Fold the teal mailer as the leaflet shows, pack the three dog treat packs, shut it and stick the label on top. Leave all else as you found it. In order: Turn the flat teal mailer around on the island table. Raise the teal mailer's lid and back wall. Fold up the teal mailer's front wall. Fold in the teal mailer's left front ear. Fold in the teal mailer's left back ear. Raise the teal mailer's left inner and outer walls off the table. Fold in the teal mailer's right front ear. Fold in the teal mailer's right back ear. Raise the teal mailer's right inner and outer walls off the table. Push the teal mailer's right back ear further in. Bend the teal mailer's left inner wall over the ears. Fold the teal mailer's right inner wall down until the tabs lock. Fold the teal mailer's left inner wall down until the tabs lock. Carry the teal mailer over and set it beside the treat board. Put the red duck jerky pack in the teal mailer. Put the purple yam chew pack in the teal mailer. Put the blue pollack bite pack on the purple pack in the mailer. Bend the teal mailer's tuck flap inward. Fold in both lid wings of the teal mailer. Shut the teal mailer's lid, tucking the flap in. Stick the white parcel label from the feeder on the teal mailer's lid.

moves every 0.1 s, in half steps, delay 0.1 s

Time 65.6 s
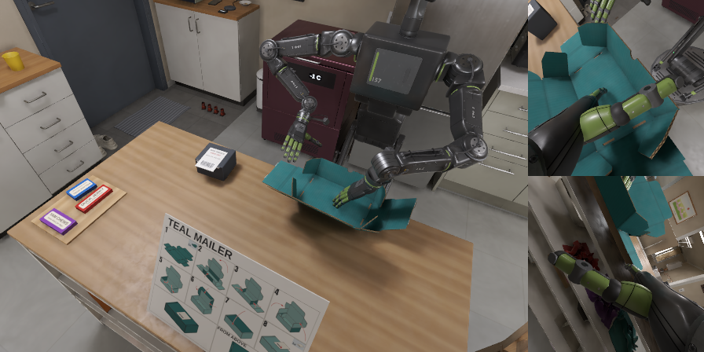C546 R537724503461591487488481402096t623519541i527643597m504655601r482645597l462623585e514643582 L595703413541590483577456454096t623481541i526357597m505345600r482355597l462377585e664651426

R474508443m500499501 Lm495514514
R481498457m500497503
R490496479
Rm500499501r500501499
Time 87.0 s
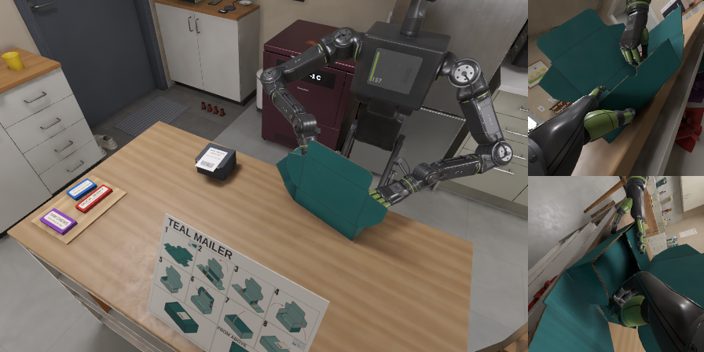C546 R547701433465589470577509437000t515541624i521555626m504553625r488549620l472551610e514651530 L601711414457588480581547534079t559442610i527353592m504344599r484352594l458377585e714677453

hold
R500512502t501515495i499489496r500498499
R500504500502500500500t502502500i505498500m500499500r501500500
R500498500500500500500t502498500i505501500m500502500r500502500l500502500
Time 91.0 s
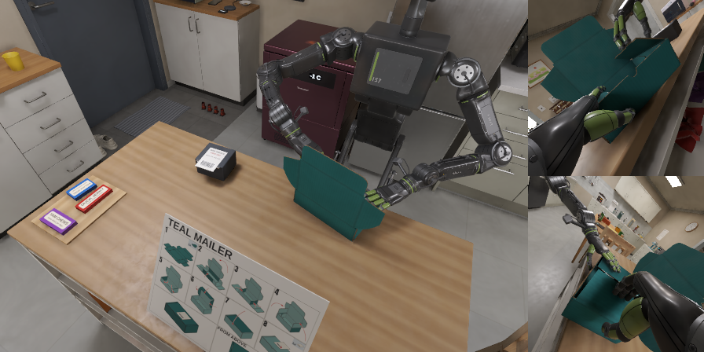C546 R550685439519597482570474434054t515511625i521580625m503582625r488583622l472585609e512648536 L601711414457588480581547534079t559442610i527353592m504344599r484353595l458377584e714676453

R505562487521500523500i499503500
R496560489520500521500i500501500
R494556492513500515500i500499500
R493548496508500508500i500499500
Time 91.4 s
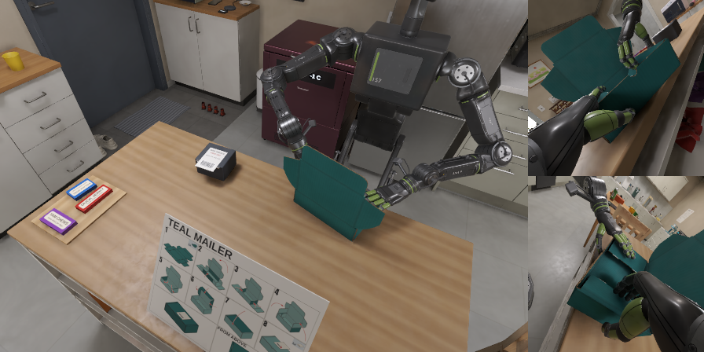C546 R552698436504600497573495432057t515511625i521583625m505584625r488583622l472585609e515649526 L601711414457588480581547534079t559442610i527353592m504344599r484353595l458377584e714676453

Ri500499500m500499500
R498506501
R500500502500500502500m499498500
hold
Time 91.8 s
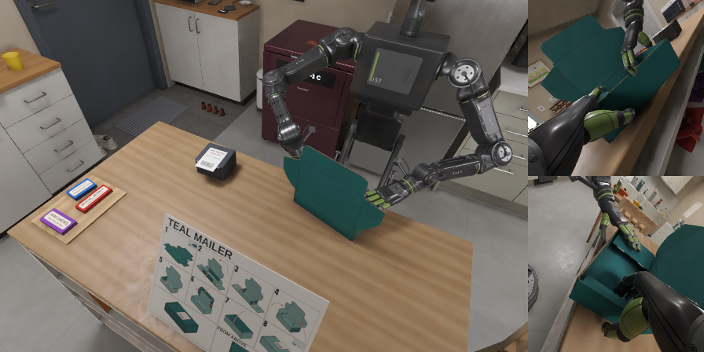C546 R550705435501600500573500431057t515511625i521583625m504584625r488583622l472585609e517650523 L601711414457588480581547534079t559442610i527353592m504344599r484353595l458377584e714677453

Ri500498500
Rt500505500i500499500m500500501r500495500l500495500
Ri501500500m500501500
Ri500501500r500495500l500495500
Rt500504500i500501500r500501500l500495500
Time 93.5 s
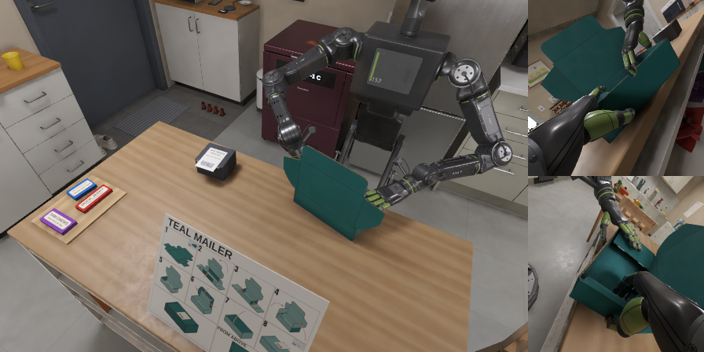C546 R550705435500600500573500431042t515525624i521582625m504583625r488581622l472580609e517650523 L601711414457588480581547534079t559442610i527353592m504344599r484353595l458377584e714677453

Rt501510498i500495500
R504498499t501511498i500495500m500497500
Rt501513497i500494499r500498500
R502498500t501514496i500494499m500497499
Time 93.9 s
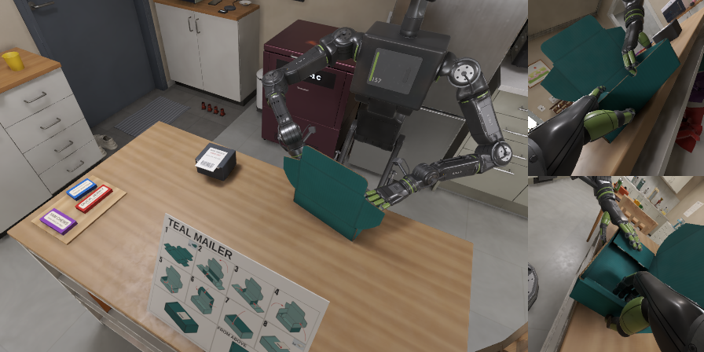C546 R550705435500600500573500431039t515526624i521580626m504581625r488580622l472581609e517650523 L601711414457588480581547534079t559442610i527353592m504344599r484353595l458377584e714677453

Rt501516496i500494499m500497499r500498500
R501498502t501516496i500494500m500497500r500497499
R501498502t502516496i500493500m500497500
R501498502t502516495i500492499m500496499r500497500
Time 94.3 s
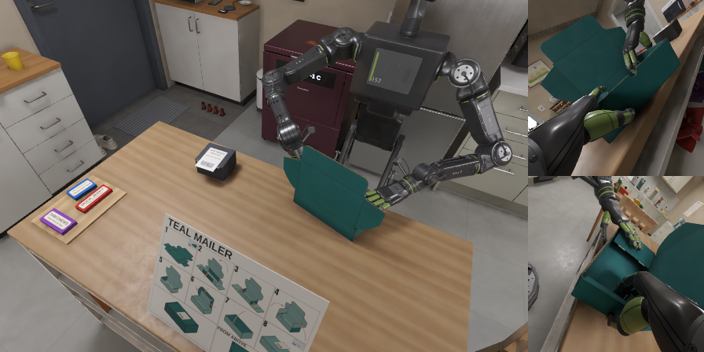C546 R550705436500600500573500431033t515530623i521577625m504578625r488577622l472581609e516650524 L601711413457588480581547535078t558442610i527353592m504344599r484353595l458377584e714677453

R501498502t502517495i500491498m500496499r500498500
Rt502517494i500491498m500496499r500498500
R504496501t502517495i500492499r500497500
R503496503t502517495i500491499m500497500
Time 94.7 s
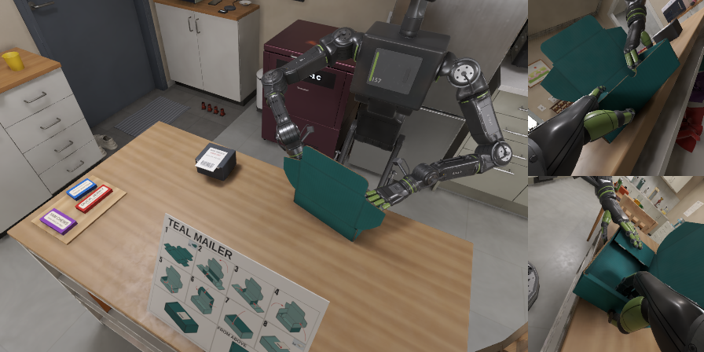C546 R549705436500600500573500431023t515535623i521572625m504574624r488574621l472581609e516650524 L601711413457588480581547535078t558442610i527353592m504344599r483353595l458377584e714677453

R501498502t502518494i500490498m500497500
R501498504t502519493i500488498m500495500r500497499
R499498504t503520492i499487497m500494499r500496499
R499500504t503521492i499486497l500499500
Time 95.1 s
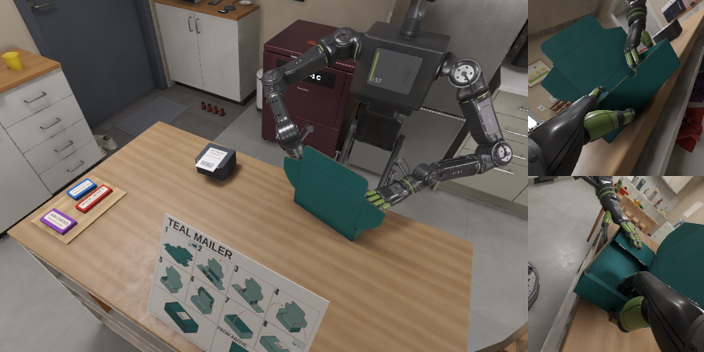C546 R548705437500600500573500431021t515537623i521572625m504573625r488573621l472581609e516650525 L601711413457588480581547535078t558442610i527353592m504344599r483353595l458377584e714676453

R499500506t503522491i499486496m501494498
R497500505t503523490i500485496m501493498
R497500505t503523490i500484496
Rt503524490i500483496m500492498r500496500l500499500
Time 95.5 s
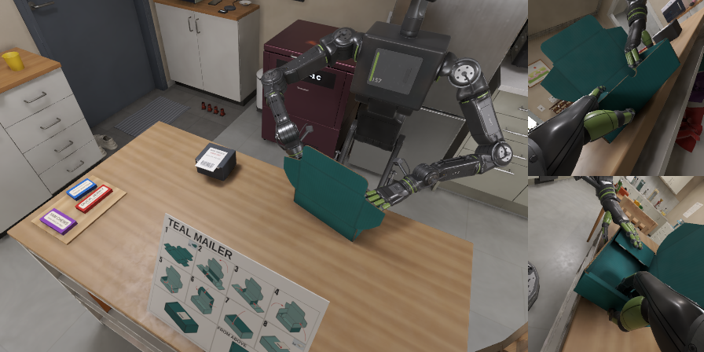C546 R548705437500600500573500432020t515538623i521572625m504573624r488572621l472580609e516650526 L601711413457588480581547534078t558442610i527353592m504344599r484353595l458377584e714676453

Rt503524489
Rt503525488i499482495m500491497
Rt503526487i499481494r501495499l500499500
hold
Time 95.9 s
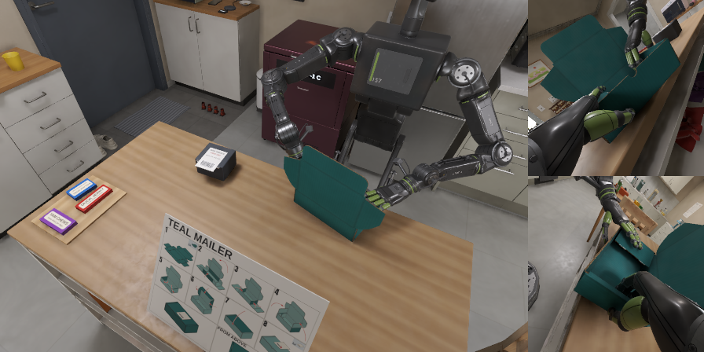C546 R548705437500600500573500432019t515538623i521572625m504573624r487572622l473579609e516650526 L601711413457588480581547534078t558442610i527353592m504344599r484353595l458377584e714676453

Rt504528486i500480494m500490497r500494499l500499500
hold
Rt504527486i500482495r500495499l500499500
Rt504527486i499483495m501493498r500495499
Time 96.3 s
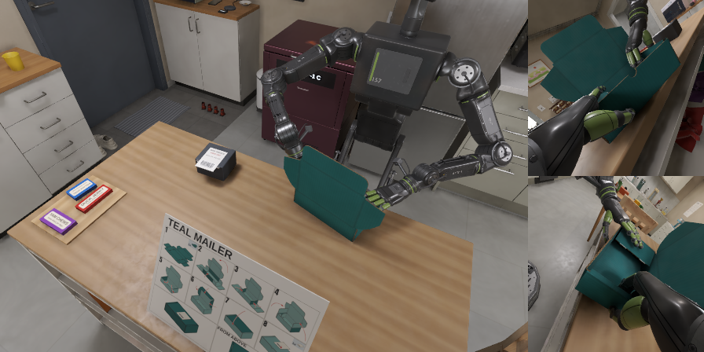C546 R547706438500600500573500431009t516543621i521566624m504567623r488568621l473578609e515650526 L601711413457588480581547534079t558442610i527353592m504344599r483353595l458377584e714676453

Rt504526486i499484495m501494498l500499500
Rt504525487i499484495m500495499l500498500
R507496497490500506500t503519491i500488496m500497500l500499500e494494507
R507496497478500515500t502514494i500490497m500498500r500498500
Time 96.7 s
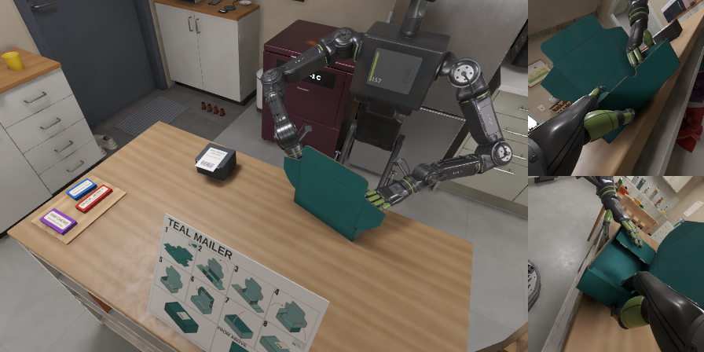C546 R547706438499600500573500431004t516545621i520563624m504565623r487565620l473577609e515650526 L601711413457588480581547535079t558442610i527353592m504344599r483353595l458377584e714676453

R506496499470498522500t502511496i500493498m500499500r500499500l500499500
R508496500470498524500t502509497i500494499 Li500504505m500503503r499502502l503500502
R506498499470498524500t501509497 Lr498501500l506501502
R507498497470498524500t501509497i500495499 Lr497501500l508502503
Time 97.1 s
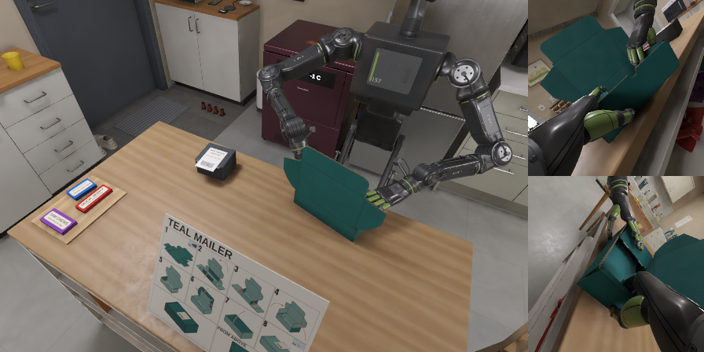C546 R547706437484597480573498432006t516543622i521563624m504565623r487565621l473576609e513650532 L601711413457588480581547535076t558441610i527355594m504346601r483353594l457376584e714677453

R506500499470498522500 Lr496504504l510504505
R504500499468498521500 Lr496508509l510505507
R506500499468498523500 Lr496511512l510506508
R507500497470498524500m500500501
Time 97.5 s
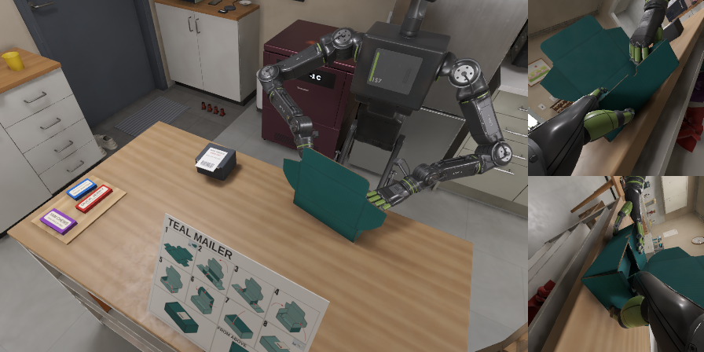C546 R547706437468586459575496434006t515542623i521562624m504564623r487565621l473576609e513653539 L602711413457588480581547535074t558441610i527357596m504347602r483353594l460376584e714677454

R505502497478498515500
R505508497
R505512497496500501500
R505516497t502511496
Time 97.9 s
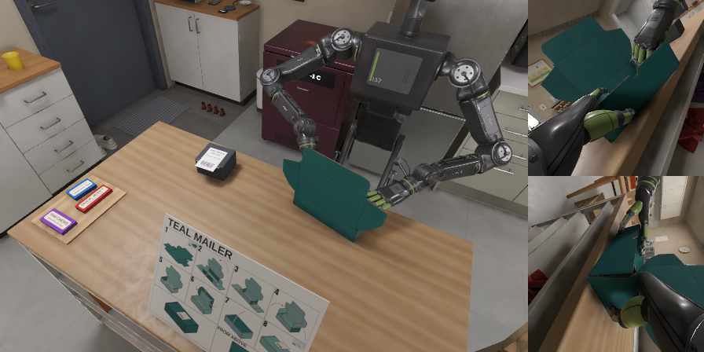C546 R547706436461577449576495435006t514542623i521562624m504564624r487565621l473576609e514658543 L601711413457588480580548535075t558441610i527357596m504347602r483355597l461378587e714677454

R504516499t503511496
R502514499
Rt504512496
hold
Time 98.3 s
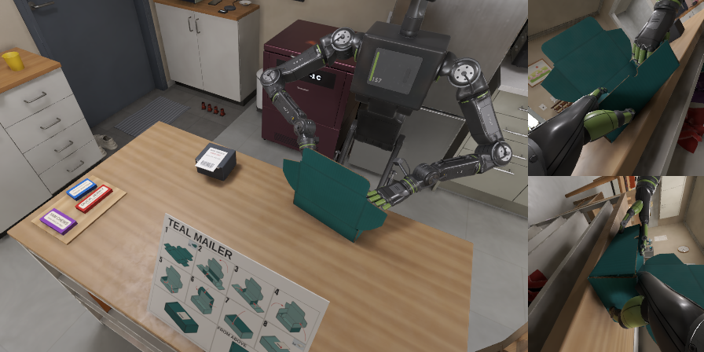C546 R547707436461577449575494434006t514541623i521561624m504564624r487565621l473576609e515658543 L601711413457588480581548535075t558441610i527357596m504347602r483355597l461378587e714677453

Rm500499500 L500512510r499500500l499498498
R503512505500490502500t505515495i500496499 L504512534505494495500r500500501
R505510515500478502500 L511512566503482497500r499502502l499498498
R507510522500470502500m500499500 L517506584503474497500i500500501r500504505l502498497
R508510527500468500500i499495498 L519504588503472497500r501506507l505497497
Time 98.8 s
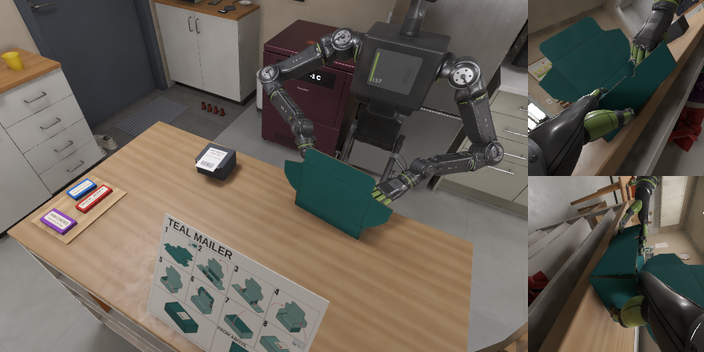C546 R548707437466577446581495442006t514542623i521561624m504564624r487565621l473576609e513655544 L604712421459588477577547543074t557440610i527357596m504347602r481352593l456376583e715682462

R506510520498478500500m500498499 L511502560501482496500r502506507l505497497
L502502525501494496500r502506507l505500500
Rt506514495i500495499 Lr502506507l505499499
Li500500499r501506507l505499499
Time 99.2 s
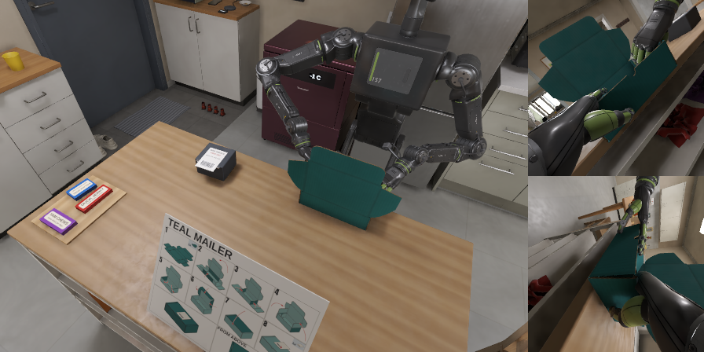C546 R548707440473577442588494452005t514542623i520561624m504563624r487565621l473576609e510648544 L606712430462588472571547553074t557440610i527357597m504347602r483353594l457376583e713691480

R500500500500500500500t506515494 L500500500500500500500l506502503
Lr499506507l506503505
Lr497507507l506502504
Rt506514495i500494498r500499500 Li500500501r495507507l506502503
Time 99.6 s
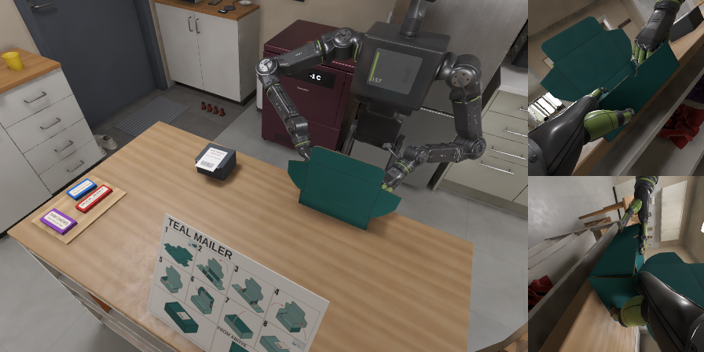C546 R548707440473577443587495452005t514543623i520562624m504564624r487565621l473576609e510647544 L606712430462588471570548553074t557441610i527357597m504347602r484354596l459376584e713691481

Lr494507507l506502503
R502504500 L505484505r494505505l505498498
R502510500 L515442506r494503504
R502512500 L527416498503508497500i500500499r495503503l505498497
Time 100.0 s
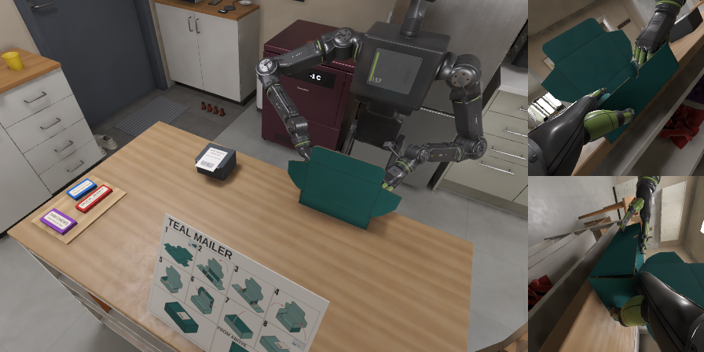C546 R548707440473577442587494452005t515543624i521562624m504564624r487565621l473576609e510648544 L607709430462588472570547553074t557441610i527357597m504347602r480357599l461377586e714690481

L539428480501522494500i500499499r500499500l499498497
Rm500497499r500498500 L545450463501532494500i500500499r504498498l497500500
L532472468503522497500r505497497l496501501
Lr503498497
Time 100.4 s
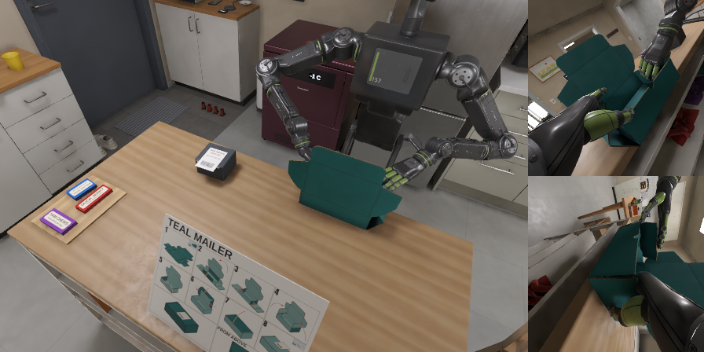C546 R548707440473577442587494452005t514542624i521562624m504563624r487565621l473576609e510648544 L615694425461589478580545541074t557440610i527357597m504347602r480356599l462375583e725676464

Ri500495499r500498499 Lr501499499l499500500
R500498502 L500498502i500500501l500501500
Rm500498499 Ll500501501
Rt505515494i499494498m500497499 Li499500500r501500500l500501501
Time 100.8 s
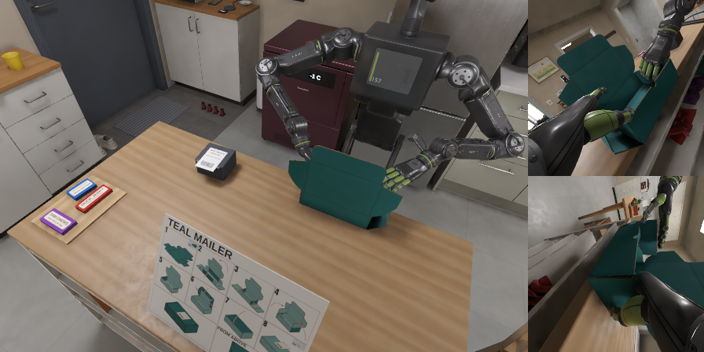C546 R548707440473577442587494452005t515543624i521562624m504564624r487565621l473576609e510647544 L615694425461590480580544540074t557440610i527357596m504347602r482355597l460376584e727672461

Lr500499499
Li500500499
hold
R500504502 L510492492500508500500r500498498
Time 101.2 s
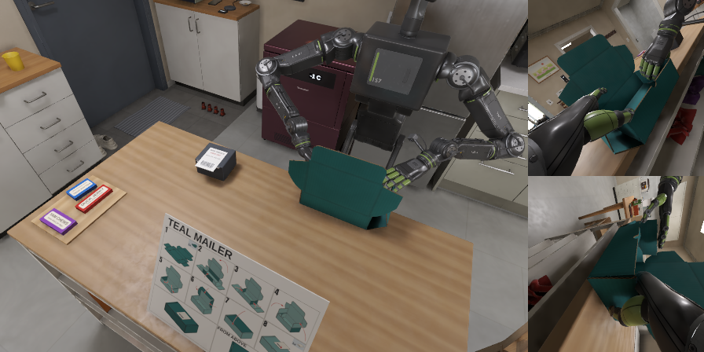C546 R548707440473577442588495452005t515543624i520562624m504564624r487565621l473576609e510647544 L615694425461590480580544541074t557440610i526357597m504347602r482354596l460377585e727672461

R500510502498502500500 L524480475500518500500i500500501r500498497
R500512502 L532474466500524500500
L532478468500522498500r500498497e532394450
L530480470501520496500i500500499e522406460
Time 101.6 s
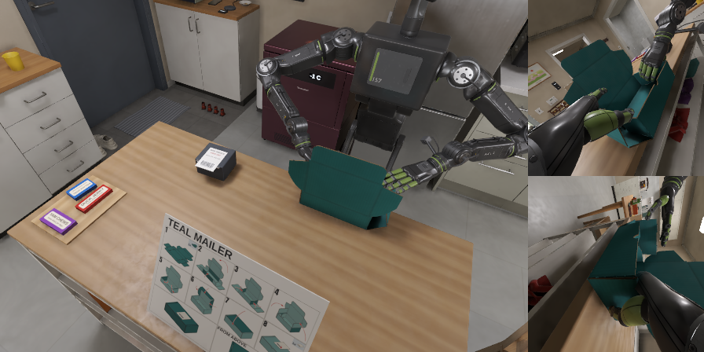C546 R548707440473577442587494451005t515543624i520562624m504564624r487565621l472576609e510648544 L619691420459590484584544531074t557440610i527357597m504347602r482354596l460377585e733659454

L528480469503520497500i500500499e512430474
L526480469503522497500e505462487
L522478468503524497500i500500501e496490491
L517476471502528499500e486512491
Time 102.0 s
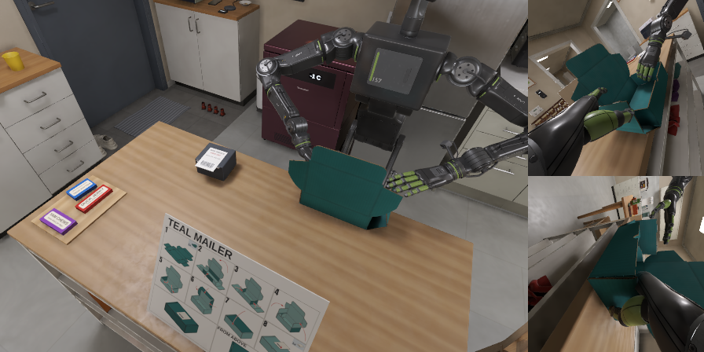C546 R548707440473577442587494451005t514543624i520562624m504564624r487565621l472576609e510648544 L626686412460591492590541516074t557440610i527357596m504347602r482354596l460377585e736644448

L508474473500532498500i500500501e475526486
L502476476499536496500
L497478477497538493500i500499499
L495478476497538493500i500498498
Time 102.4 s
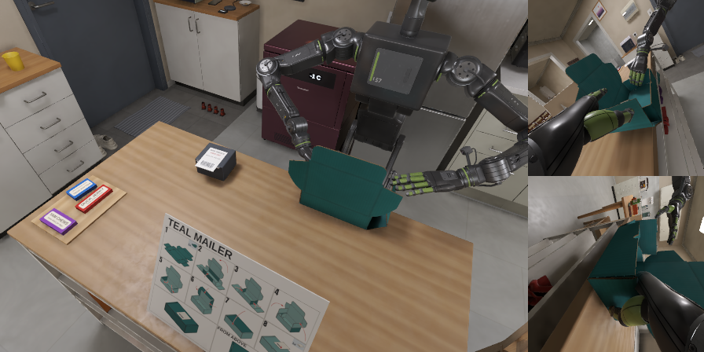C546 R548707440473577442587494451005t514543624i520562624m504564624r487565621l472576609e510648544 L628681407462592502592538493074t557440610i527357597m504347602r482354596l460377585e731648445

L493478476499538494500i500498497
L493478476500538492500i500498497
L493478476498538491500
L493478476497536493500
